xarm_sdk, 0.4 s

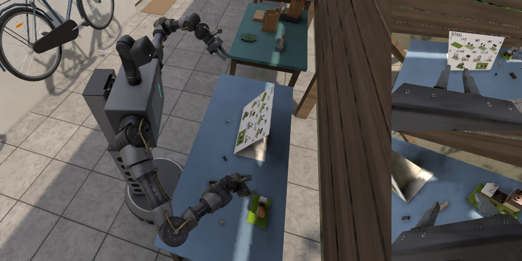R 599 -277 115, 66 36 -66, 48 -88 0, 85. L 493 434 389, 72 -38 -57, -47 -88 0, 30. Base. Camera 343 -764 1170, -2 62 -79, 100 3 0
right.set_servo_cartesian([599.2, -276.7, 115.3, -179.9, -48.7, 28.3])
right.set_gripper_position(654)
left.set_servo_cartesian([493.0, 433.6, 389.5, -179.7, -55.0, -28.2])
left.set_gripper_position(229)
base.move(0.0, 0.0, 0.0)

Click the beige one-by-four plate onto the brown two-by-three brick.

right.set_servo_cartesian([579.8, -224.0, 88.6, -180.2, -48.9, 46.2])
right.set_gripper_position(677)
left.set_servo_cartesian([493.0, 433.6, 389.4, -179.7, -55.0, -28.2])
